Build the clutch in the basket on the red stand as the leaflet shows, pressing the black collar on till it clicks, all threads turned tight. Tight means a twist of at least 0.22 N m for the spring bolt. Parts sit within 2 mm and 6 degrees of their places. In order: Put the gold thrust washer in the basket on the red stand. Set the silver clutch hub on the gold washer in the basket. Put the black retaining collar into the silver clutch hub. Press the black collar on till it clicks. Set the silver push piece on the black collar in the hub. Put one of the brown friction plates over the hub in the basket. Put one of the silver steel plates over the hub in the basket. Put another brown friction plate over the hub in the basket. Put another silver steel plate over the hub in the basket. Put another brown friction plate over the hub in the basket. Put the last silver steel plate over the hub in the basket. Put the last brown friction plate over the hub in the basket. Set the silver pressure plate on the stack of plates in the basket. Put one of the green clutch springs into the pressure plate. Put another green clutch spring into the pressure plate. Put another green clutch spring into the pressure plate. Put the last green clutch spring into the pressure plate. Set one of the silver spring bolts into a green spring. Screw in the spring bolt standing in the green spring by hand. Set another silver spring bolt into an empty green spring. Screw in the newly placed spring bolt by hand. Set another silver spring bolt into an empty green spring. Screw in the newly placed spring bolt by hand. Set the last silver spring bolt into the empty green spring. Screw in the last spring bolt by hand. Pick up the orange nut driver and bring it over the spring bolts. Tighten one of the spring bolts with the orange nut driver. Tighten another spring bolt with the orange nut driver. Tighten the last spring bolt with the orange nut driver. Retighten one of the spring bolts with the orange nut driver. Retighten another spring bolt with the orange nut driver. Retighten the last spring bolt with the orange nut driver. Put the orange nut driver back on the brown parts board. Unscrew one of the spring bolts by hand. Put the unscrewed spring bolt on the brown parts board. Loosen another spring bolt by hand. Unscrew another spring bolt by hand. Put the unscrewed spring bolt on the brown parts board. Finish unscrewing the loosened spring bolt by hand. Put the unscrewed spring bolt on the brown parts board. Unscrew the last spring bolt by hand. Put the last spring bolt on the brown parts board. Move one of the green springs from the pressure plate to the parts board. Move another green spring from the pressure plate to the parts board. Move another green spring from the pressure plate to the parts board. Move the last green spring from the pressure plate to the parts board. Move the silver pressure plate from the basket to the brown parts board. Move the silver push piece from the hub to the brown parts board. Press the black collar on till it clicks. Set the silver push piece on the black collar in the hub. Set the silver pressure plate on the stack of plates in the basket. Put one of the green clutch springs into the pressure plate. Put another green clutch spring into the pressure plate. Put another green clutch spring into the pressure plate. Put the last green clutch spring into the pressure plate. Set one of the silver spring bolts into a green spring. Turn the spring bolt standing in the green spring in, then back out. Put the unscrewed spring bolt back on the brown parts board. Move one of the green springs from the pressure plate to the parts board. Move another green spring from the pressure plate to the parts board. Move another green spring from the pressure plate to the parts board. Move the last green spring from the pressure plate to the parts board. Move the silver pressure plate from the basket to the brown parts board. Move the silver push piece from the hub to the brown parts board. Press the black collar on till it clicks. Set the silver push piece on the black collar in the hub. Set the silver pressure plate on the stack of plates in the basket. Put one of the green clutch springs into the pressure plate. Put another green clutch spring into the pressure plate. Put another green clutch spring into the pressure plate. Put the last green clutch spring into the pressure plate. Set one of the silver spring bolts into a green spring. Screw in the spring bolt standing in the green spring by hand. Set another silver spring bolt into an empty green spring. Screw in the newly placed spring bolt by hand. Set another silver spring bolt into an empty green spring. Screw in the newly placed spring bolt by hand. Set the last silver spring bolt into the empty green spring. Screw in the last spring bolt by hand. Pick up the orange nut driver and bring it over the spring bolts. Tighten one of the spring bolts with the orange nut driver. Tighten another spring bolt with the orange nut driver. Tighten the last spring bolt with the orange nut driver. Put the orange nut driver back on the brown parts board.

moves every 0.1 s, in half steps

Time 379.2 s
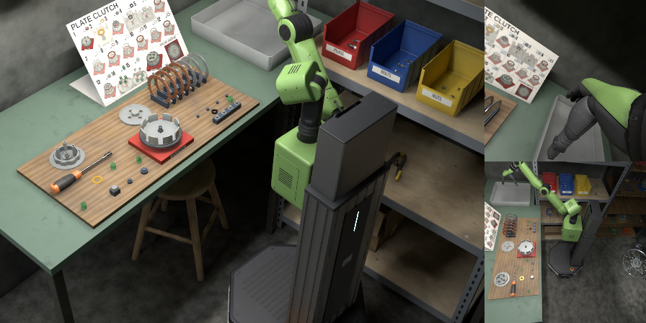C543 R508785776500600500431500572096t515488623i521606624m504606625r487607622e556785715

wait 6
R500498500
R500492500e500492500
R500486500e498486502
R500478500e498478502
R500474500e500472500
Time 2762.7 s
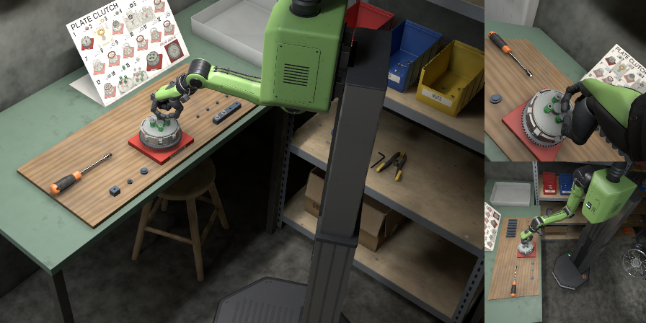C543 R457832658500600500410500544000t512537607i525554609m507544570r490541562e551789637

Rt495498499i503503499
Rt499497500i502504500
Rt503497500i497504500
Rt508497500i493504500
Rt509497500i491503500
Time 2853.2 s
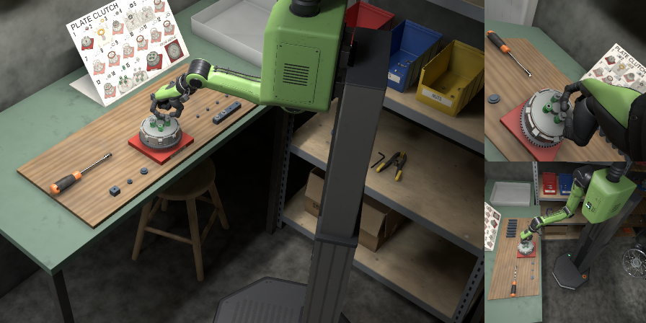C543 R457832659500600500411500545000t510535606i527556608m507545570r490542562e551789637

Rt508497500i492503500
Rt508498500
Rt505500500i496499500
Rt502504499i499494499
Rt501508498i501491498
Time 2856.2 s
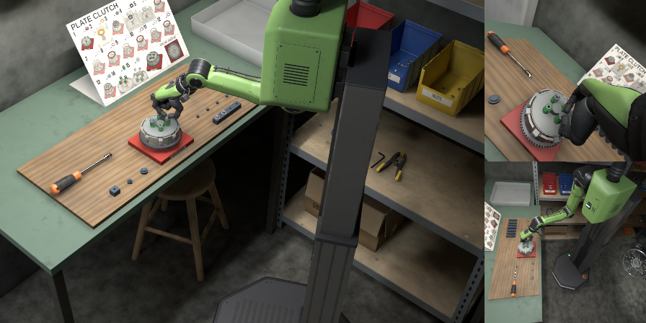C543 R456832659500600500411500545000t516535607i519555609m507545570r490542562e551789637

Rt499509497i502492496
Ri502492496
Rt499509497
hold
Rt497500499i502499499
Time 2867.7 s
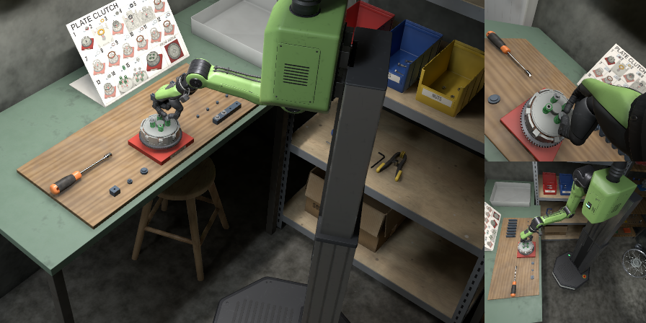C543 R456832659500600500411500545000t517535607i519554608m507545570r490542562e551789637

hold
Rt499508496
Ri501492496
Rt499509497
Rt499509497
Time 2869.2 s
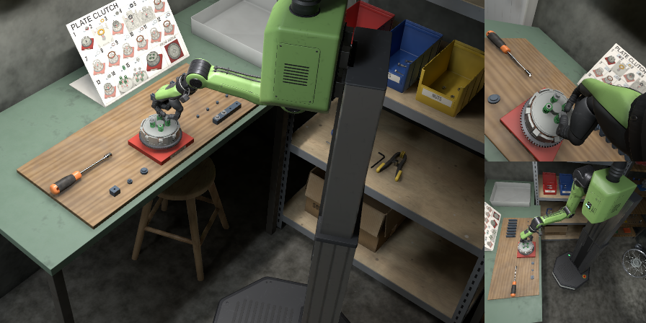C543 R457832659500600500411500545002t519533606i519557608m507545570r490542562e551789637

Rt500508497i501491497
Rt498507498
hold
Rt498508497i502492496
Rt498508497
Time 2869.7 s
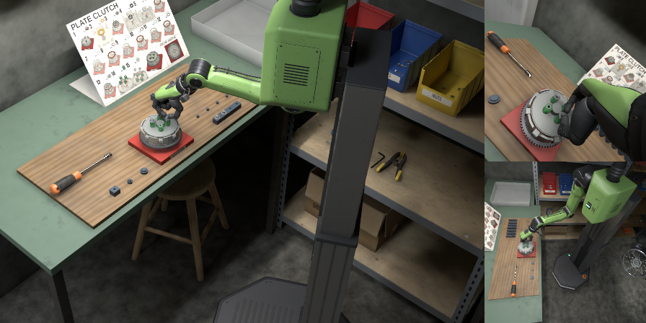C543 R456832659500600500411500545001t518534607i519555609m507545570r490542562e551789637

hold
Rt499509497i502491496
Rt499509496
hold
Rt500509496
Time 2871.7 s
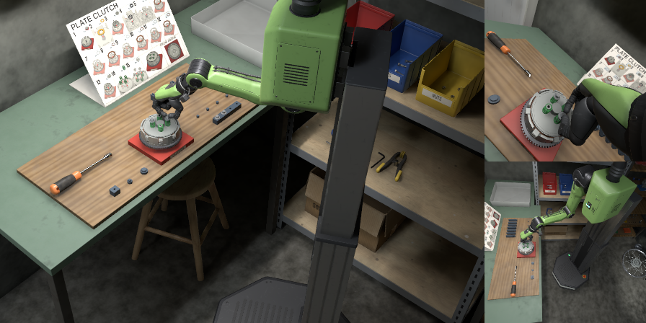C543 R456832659499600500411500545000t517535607i520554608m507545570r490542562e551789637

hold
Rt499509496i501492496
hold
Ri501492496
Rt496501499i503499499
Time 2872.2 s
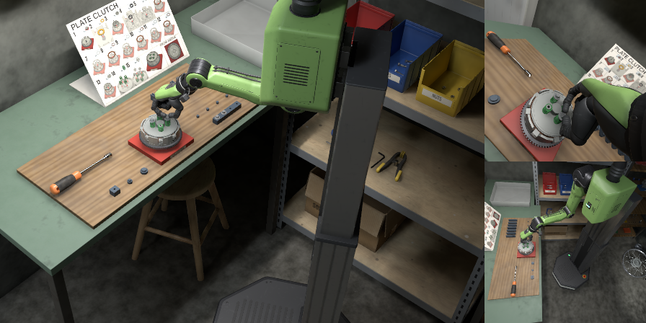C543 R456832659499600500411500545000t514535607i523554609m507545570r490542562e551789637

Rt495499499i504502499
Ri503503499
Rt500498500i500504500
Rt505498500i496504500
Rt508498500i493503500
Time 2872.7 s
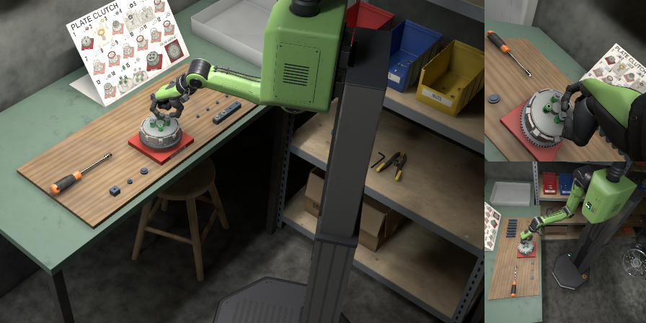C543 R457832659500600500411500545002t512534606i525557608m507545570r490542562e551789637

Rt508498500i493502500
Rt505500500i496498500
Rt502504499i499494499
Rt500508498i501490497
Rt499508498i502491497
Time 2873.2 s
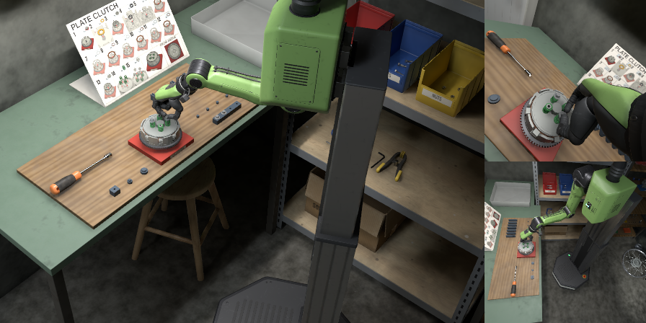C543 R456832659500600500411500545001t519534606i519556608m507545570r490542562e551789637

hold
Rt499507497
Rt499507497i501492496
hold
Rt499508496
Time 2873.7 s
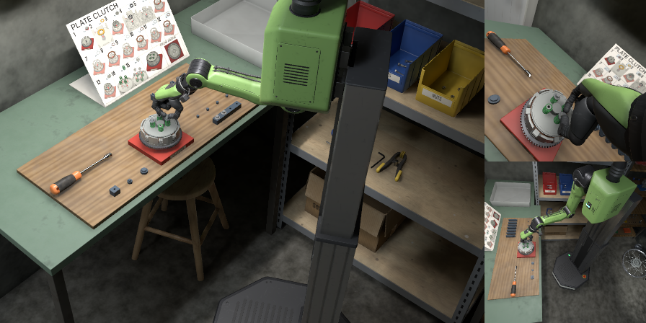C543 R456832659500600500411500545001t518534607i520555609m507545570r490542562e551789637

Rt499508496
hold
hold
Rt501507497
Rt501504498i502497497
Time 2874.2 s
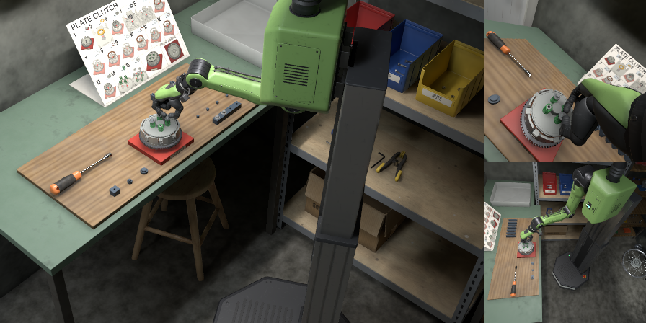C543 R456832659500600500411500545000t515535607i520555609m507545570r490542562e551789637

Rt499500499i503502499
Rt499498499i503504499
Rt499497500i501503500
Rt501497500i499502500
Rt502498500i497501500
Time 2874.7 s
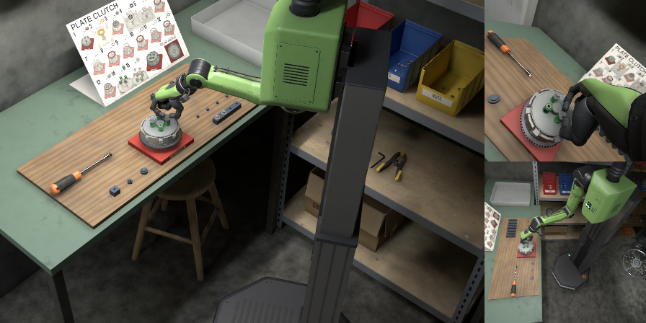C543 R457832659500600500411500545003t515533606i522558608m507545570r490542562e551789637

Rt503499500
Rt499500500i501500500
Rt500500501i499502500m500499503r500499502
Rt501500500i498503500m500499505r500499504
Rt502501500
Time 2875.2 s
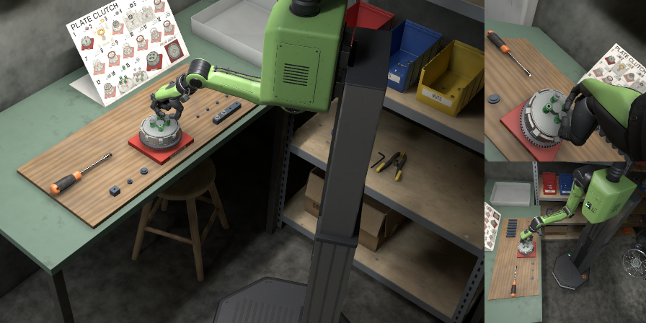C543 R457832659500600500411500545005t516532606i520560608m507544572r490541564e551789637

Rt501501500i498501500
hold
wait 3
Rt500505500i501495500
hold
Ri500495500
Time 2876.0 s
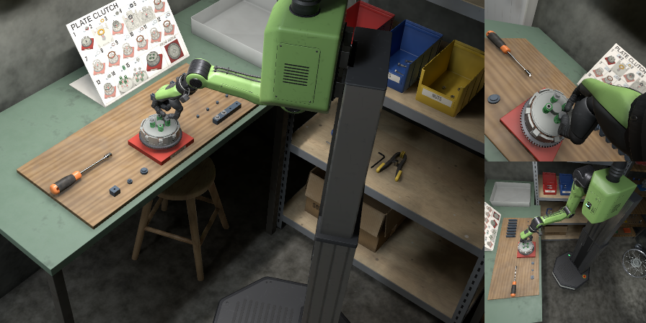C543 R457832659500600500411500545000t517536607i519558608m507544574r490541566e551789637

Rt500498500i500495500
Rt500498499i500499499
Rt501501498i501498498m500500499r500500499
Ri501498498m500500497r500500497
Rt500504499i500497499
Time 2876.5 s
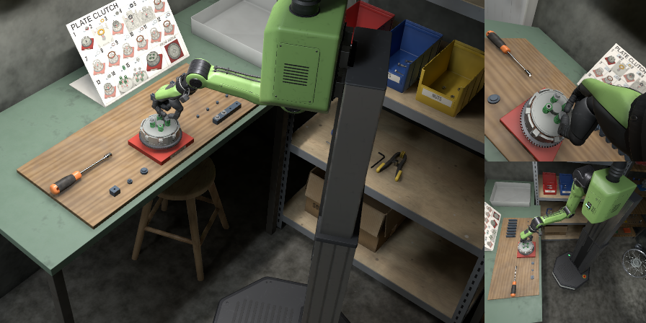C543 R456832659500600500411500545000t518535606i519555607m507544573r490541565e551789637

Rt500504498i500496498m500500497r500500497
Rt500505498i500495498m500500497r500500497
Rt501506497i501494497m500500497
Rm500500497r500500497
Rm500500497r500501497
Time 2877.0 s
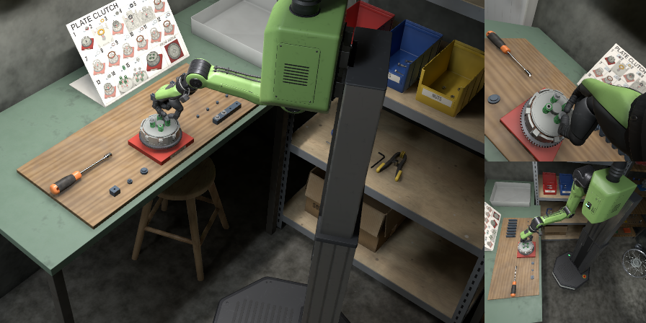C543 R456832659500600500411500545000t518535606i519555608m507544569r490541561e551789637

Rm500500497
Rm500500497r500501497
hold
Rm500501498r500501498
hold
hold
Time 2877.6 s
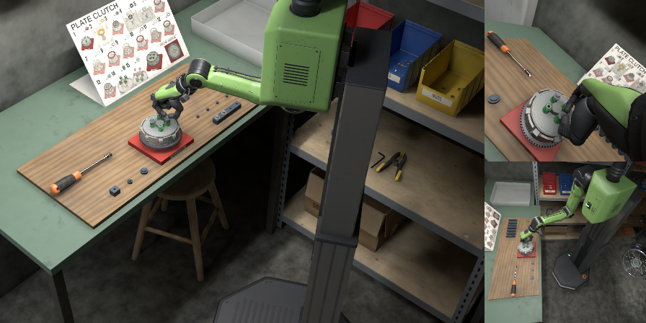C543 R457832659500600500411500545000t518535606i519555608m507545564r490543556e551789637

hold
R500498500
R500496500
R500494500
hold
Rm500500499
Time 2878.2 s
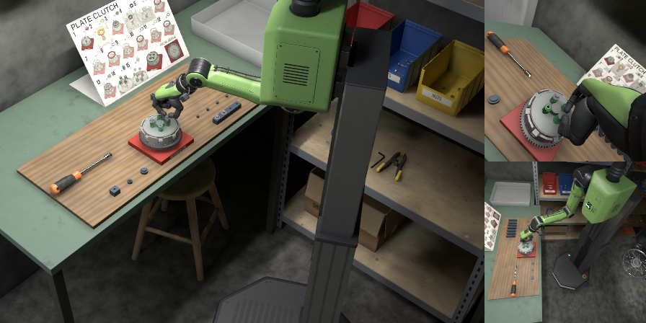C543 R457831659500600500411500545000t518535606i519555608m507545564r490543556e551789637

hold
hold
hold
R500490498502498502500
R502480500502498504500
R510480505502500506500
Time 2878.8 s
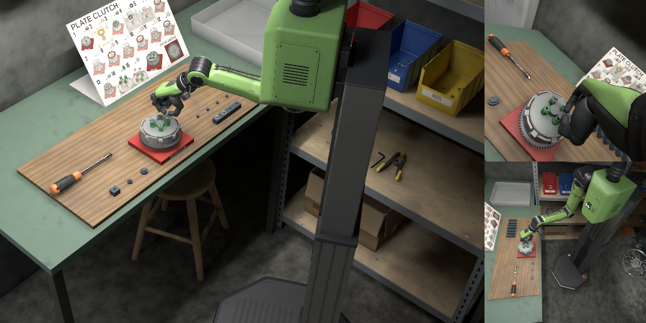C543 R457829659498600501410498544000t518535606i519555608m507545563r490543556e552789637

R521488515502504504500
R538506532502510502500
R555522545500514500500
R567532554500518500500
R575534560500520500500
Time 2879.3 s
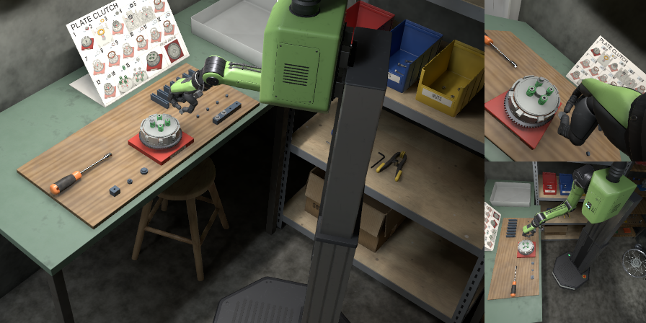C543 R469833669497600503416496554000t518535606i519555608m507545563r490543556e564786645

R578534564500520498500
R578532564500520498500
R578530562500520498500
R578530562500520498500
R578528564498518498500
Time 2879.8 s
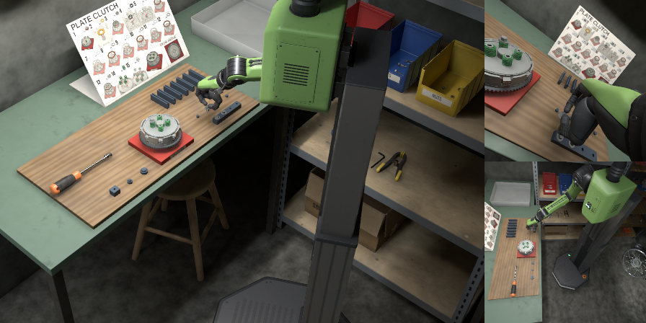C543 R489841685499600502427498568000t518535606i519555608m507545563r490543556e579775659

R578526564498518498500
R571524558498518498500
R563522551498516498500
R546516537500512498500
R529508524500506498500
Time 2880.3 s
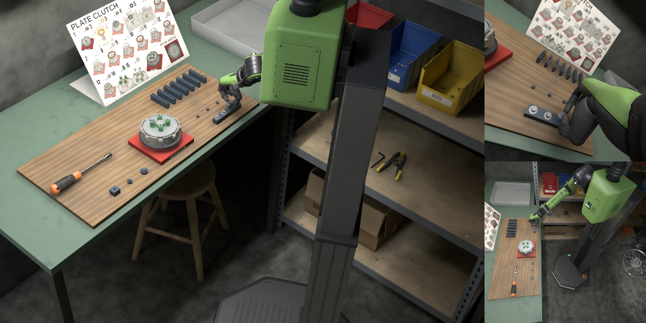C543 R505846697500600500436500577000t518535606i519555608m507545563r490543556e587765669

R513502511
hold
hold
R500500500500502500500
hold
hold
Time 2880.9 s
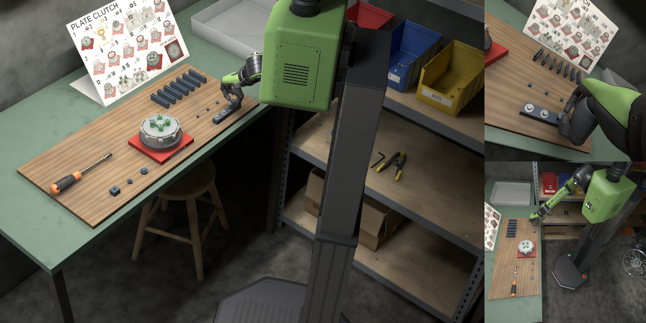C543 R506847698500600500437500578000t518535606i519555608m507545563r490543556e587763670

R500502500502494500500
R498504500502488500500
R498504500504484500500
R498504500504480502500
R498504500504478502500
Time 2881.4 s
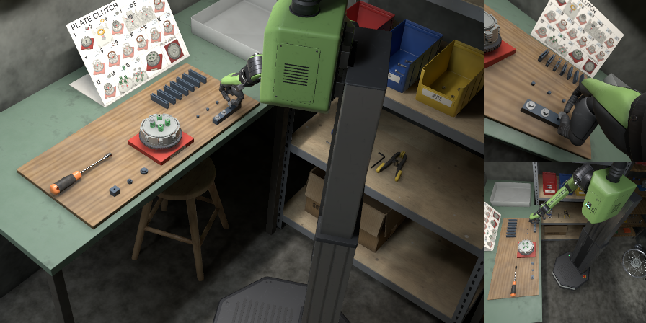C543 R506847698500600503429498570000t518535606i519555608m507545563r490543556e588763670

R498504500506478502500
R498504500506478502500
R498504500506478502500
R500504500506478504500
R500504500506478504500
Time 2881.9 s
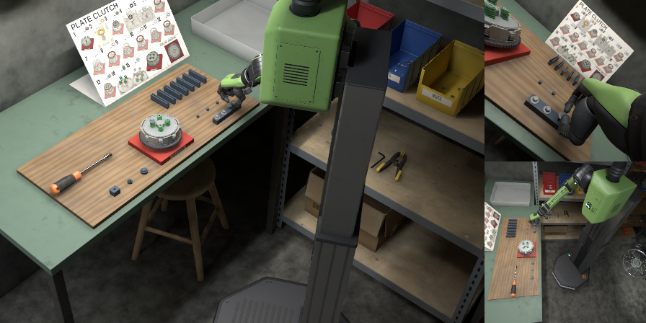C543 R506849699497600508417493555000t518535606i519555608m507545563r490543556e589762671

R500502498506478502500
R500502498508480502500
R500502500508480504500
R500502500508478504500
R500500498508478504500
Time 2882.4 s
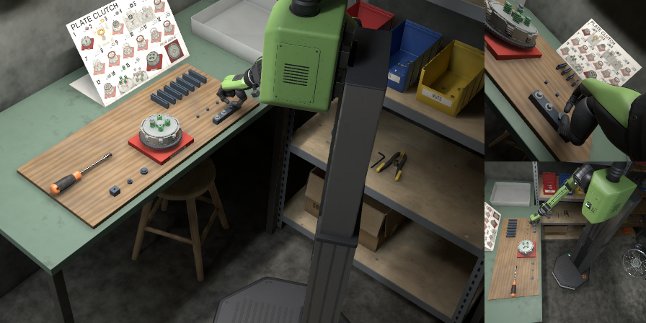C543 R505849699492599513408488537000t518535606i519555608m507545563r490543556e589761671

R502500498508480504500
R502500498508480504500
R502500498508480504500
R502500498508480506500
R504500500508480506500
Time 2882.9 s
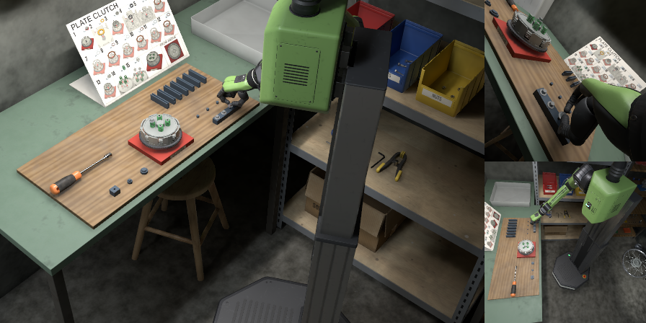C543 R505849699486597519403482519000t518535606i519555608m507545563r490543556e590760671

R502500500508484504500
R502502500
R500504498502498502500
R502506496
R502504496500500500500
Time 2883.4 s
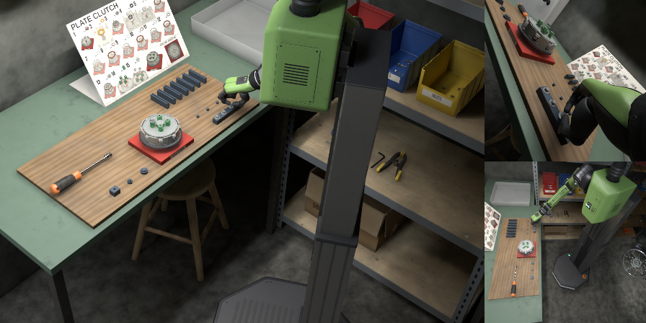C543 R506850698483596521403480511000t518535606i519555608m507545563r490543556e590761671

R502502496
R502500498496506498500t500505498
R500500500492512498500
R500500502492516496500
R498500502492516496500
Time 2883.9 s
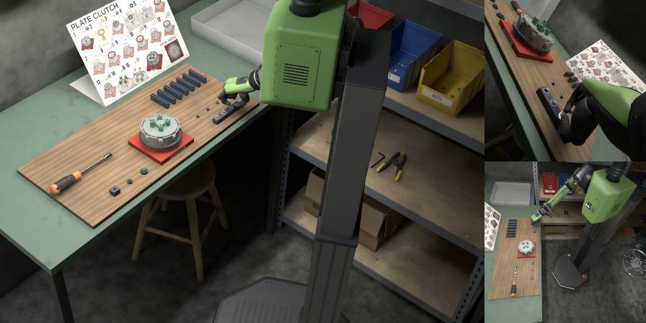C543 R506850698485597518403482519000t518535606i519555608m507545563r490543556e590761670

R498500502492516496500
R498500502492518498500
R500500500492518498500
R500500500492518498500
R498500502492518498500
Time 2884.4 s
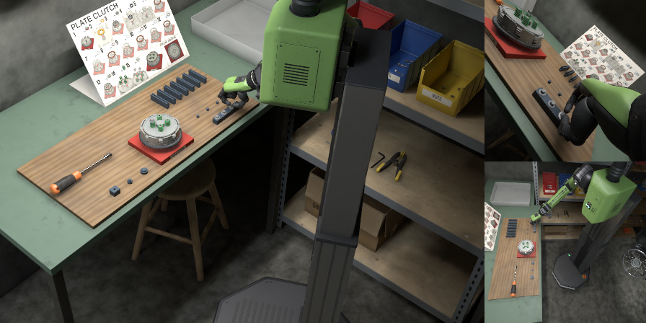C543 R506851698490599513407486534000t518535607i519555608m507545563r490543556e590761670

R498500502494518498500
R498500502494518496500
R498502502494518496500
R498502502494518496500
R500502500494518496500
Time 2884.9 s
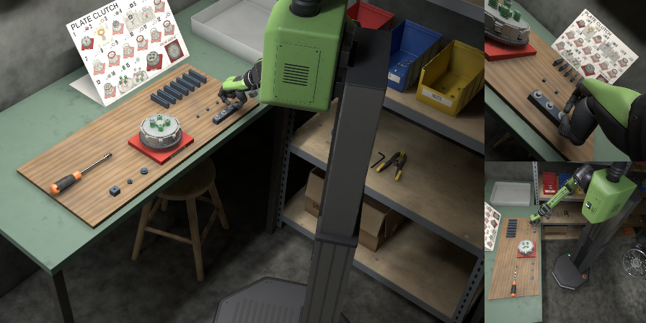C543 R506851699494599508414491550000t518535607i519555608m507545563r490543556e589763670

R500500500494518496500
R498500502496518496500
R498500502496518496500
R498500500496518498500
R500500500494520498500
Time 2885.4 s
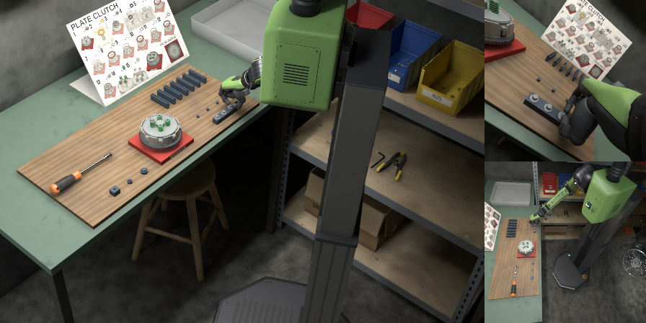C543 R506851699498600504423496563000t518535606i519555608m507545563r490543556e587764669

R500498500496520498500
R500498500496518498500
R500498500496518498500
R500502500498514498500
R500502500498508498500
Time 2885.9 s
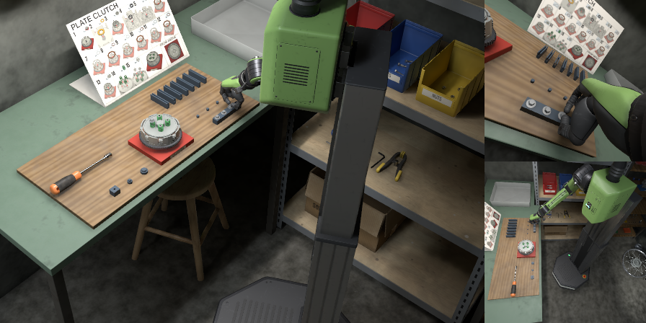C543 R506851699500600500434500575000t518535607i519555608m507545563r490543556e586766668

hold
hold
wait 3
R500504500
R500508500
hold
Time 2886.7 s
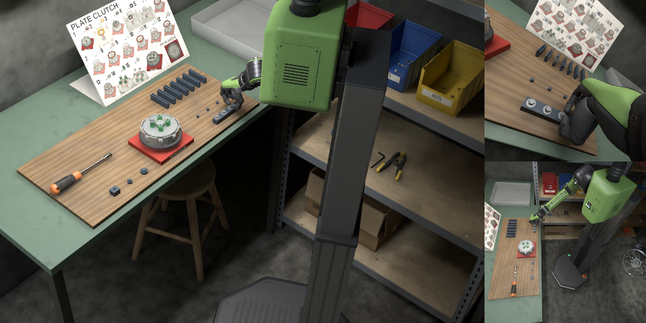C543 R506852699500600500435500576000t518535607i519555608m507545563r490543556e586767667

R500502498500498500500i501497499
Rt500502499i500499499
Rt500499500i500501500
Rt500497500i499502499
Rt500495500i499503500
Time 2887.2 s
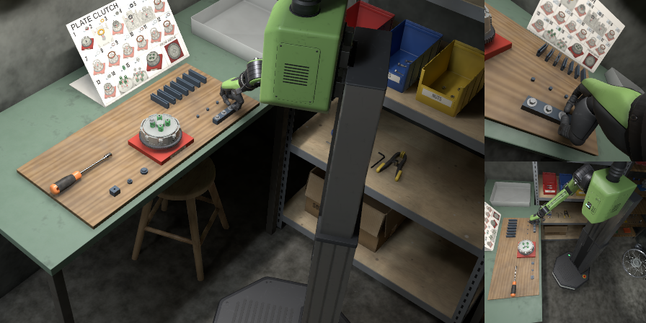C543 R506852699500600500434500575001t517534606i519556607m507545563r490543556e586767667

Rt500495501i499505500m500500501
Rt500498500i499506500m500499505r500498505
Rm500499506r500497506
R500496500m499500506r500498507
R500486500500504500500m499500506r500500505
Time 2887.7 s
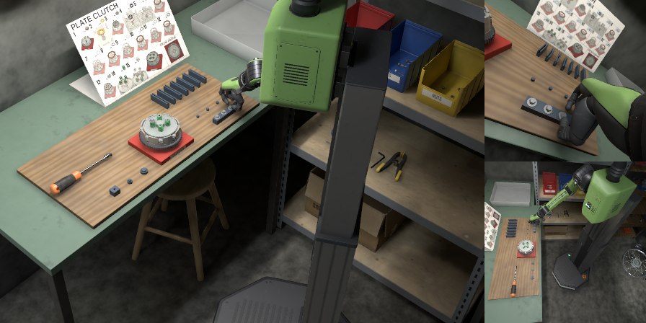C543 R506852699500600500434500575008t517531606i518563607m507544569r490540562e586767667

R496474498500506500500m500500505r500500504
R477464485500502500500
R454462471502498500500m500500502
R431468454502490500500
R417474445502486500500
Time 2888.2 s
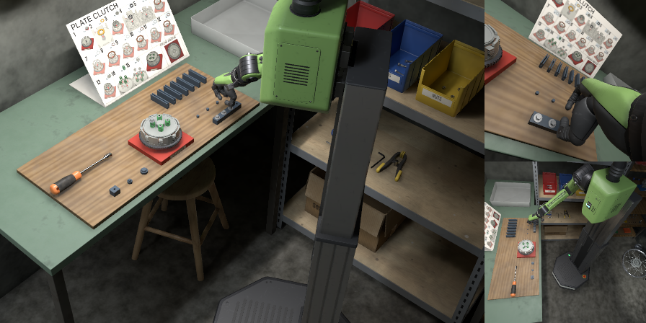C543 R498844694500600501434499575008t517531606i518563607m506543574r490540566e583769666

R411476441502482502500
R411476441502482502500
R413474441500482500500
R413472441500482500500
R413472441500480500500
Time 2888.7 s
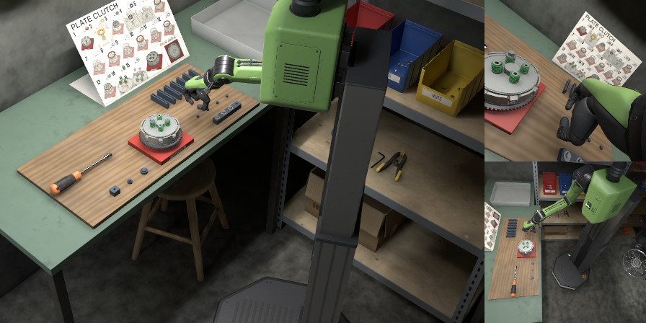C543 R475838679499600502423498564008t517531606i518563607m506543574r490540566e568782653

R413470441500480500500
R413468441498480500500
R415468443498480498500
R419470444498480498500
R427470450498482500500
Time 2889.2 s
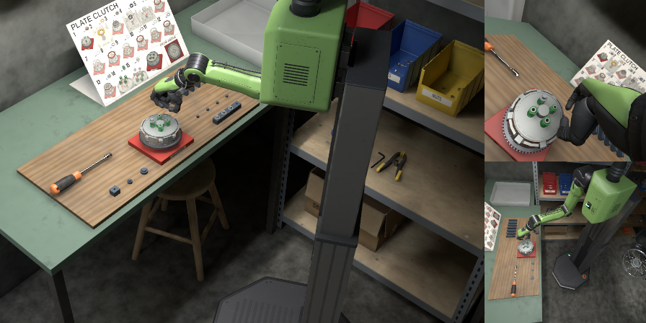C543 R454830664500600501413500549008t517531606i518563607m506543574r490540566e548789641

R446478463498486500500
R467486476498492500500
R483492487
hold
hold
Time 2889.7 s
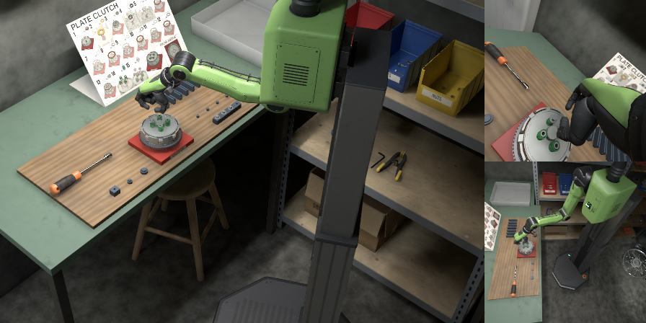C543 R445826659500600500410500543008t517531606i518563607m506543574r490540566e539789637

hold
hold
R500508496502496500500
R498518492502494502500
R497524490500494502500
R497526490500496500500
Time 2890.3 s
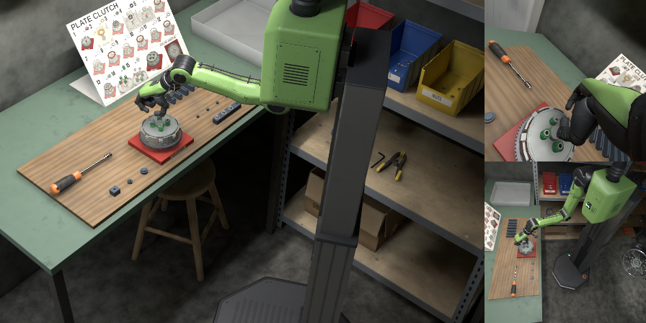C543 R445829658499600500408499540008t517531606i518563607m506543574r490540566e540789635

R500522494500496500500
R500516496
R500510498500500498500
R500508500
hold
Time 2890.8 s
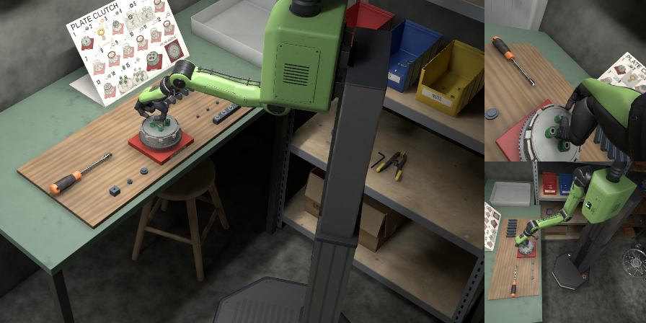C543 R445833657500600500408500538008t517531606i518563607m506543574r490540566e539789634

R500502500
hold
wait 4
Rt500505500i500495500
hold
hold
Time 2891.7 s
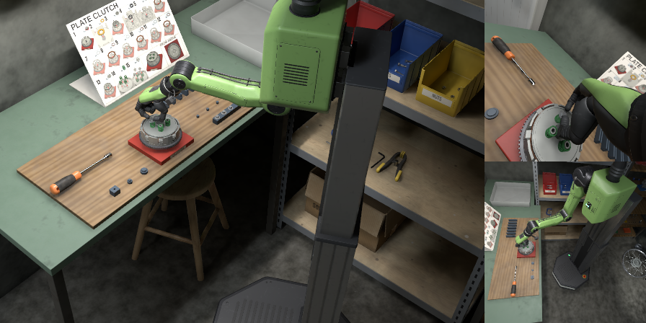C543 R445833657500600500408500539003t517534606i518560608m506543574r490540566e540789634

Ri500495500
Rt500497500
Rt500496500i500495500
Ri501495500
Rt500502499i500498499
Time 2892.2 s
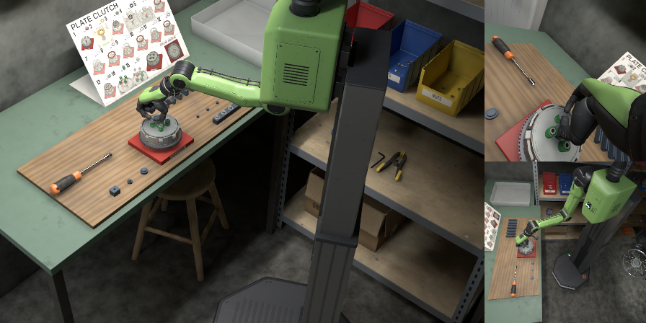C543 R445833657500600500408500539002t517532606i519555608m506543574r490540566e540789634

Rt501505498i501497497m500500498r500501498
Rm500500497r500500497
Rt501504499i501496498m500500497
Rm500500497r500500497
Rt500505498i501494497m500500497r500500497
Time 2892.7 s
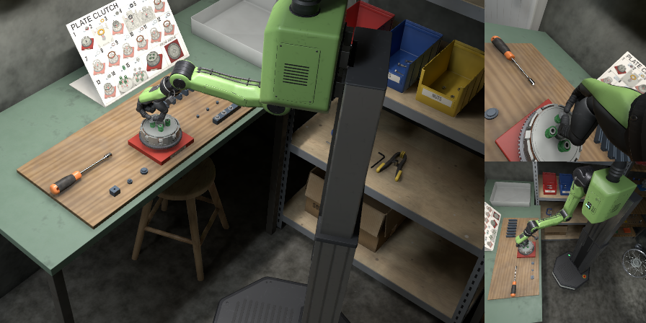C543 R445833657500600500408500539000t518535606i519555608m506544571r490540563e540789634

Rm500500497
Rm500500497r500501497
hold
Rm500500497r500501497
hold
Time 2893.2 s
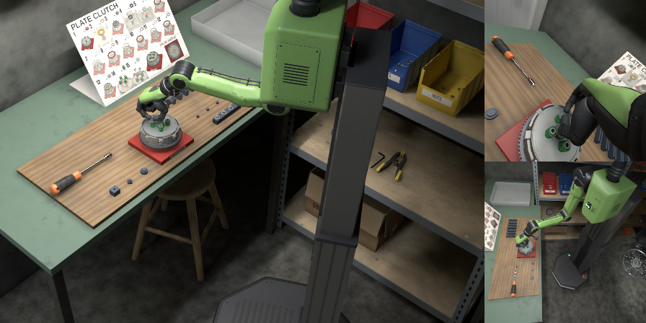C543 R445833657500600500408500539000t517535606i519555608m506544566r490541558e540789634

Rt501505498m500500497r500501498
hold
hold
Rm500501499r500501499
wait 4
Rt501503498i501498498m500500501r500500501
Rt500498500i500504500m500500502r500499502
Ri500505500m500500503r500499503
